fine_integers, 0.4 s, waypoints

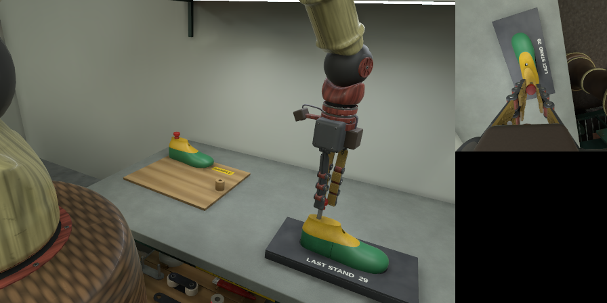R 580 -169 148, 0 0 -100, -100 0 0, 21. Camera -13 -398 495, 70 60 -38, 66 -75 4
58014,-16854,14842,-22239,22136,28,2133

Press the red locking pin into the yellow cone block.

57882,-16705,13642,-22276,22142,7,789
